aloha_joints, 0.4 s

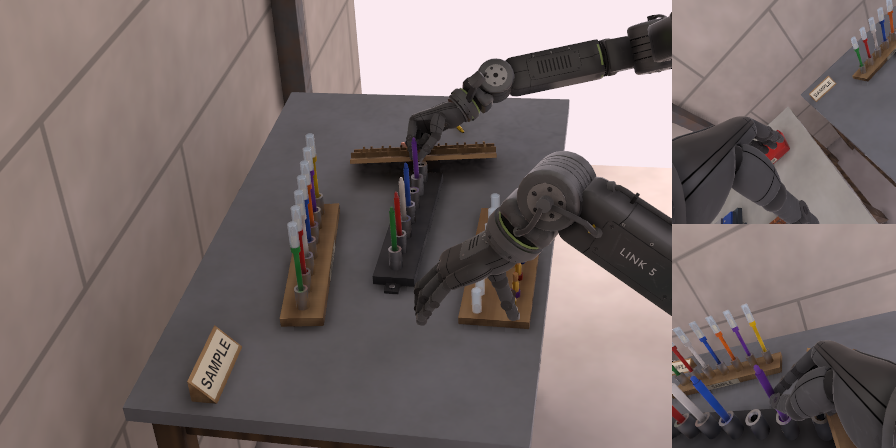R joints 16 57 -27 93 103 -27 20, 551 -265 895, 16 84 -52, 98 -19 0, 0, tips 13 33 104, 14 45 105, 5 37 57, -8 34 51, -18 34 46. L joints -66 73 94 125 88 -81 18, 363 437 1117, 0 0 -100, -100 0 0, 81, tips 13 10 103, 18 -89 104, 3 -90 105, -11 -90 102, -24 -88 86. Torso joints 725. Base. Camera 217 1435 1929, 23 -80 -56, -97 -22 -9
[-1.151, 1.272, 1.637, 2.185, 1.540, -1.411, 0.320, 1.00, 0.013, 0.010, 0.103, 0.018, -0.089, 0.104, 0.003, -0.090, 0.105, -0.011, -0.090, 0.102, -0.024, -0.088, 0.086, 0.276, 1.000, -0.479, 1.619, 1.799, -0.474, 0.342, 0.00, 0.013, 0.033, 0.104, 0.014, 0.045, 0.105, 0.005, 0.037, 0.057, -0.008, 0.034, 0.051, -0.018, 0.034, 0.046, 0.725, 0.000, 0.000, 0.000]

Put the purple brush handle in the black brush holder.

[-1.151, 1.272, 1.638, 2.185, 1.540, -1.411, 0.320, 1.00, 0.013, 0.010, 0.103, 0.018, -0.089, 0.104, 0.003, -0.090, 0.105, -0.011, -0.090, 0.102, -0.024, -0.088, 0.086, 0.277, 1.000, -0.480, 1.619, 1.798, -0.474, 0.343, 0.03, 0.013, 0.028, 0.104, 0.013, 0.050, 0.106, 0.005, 0.037, 0.057, -0.008, 0.034, 0.051, -0.018, 0.034, 0.046, 0.725, 0.000, 0.000, 0.000]
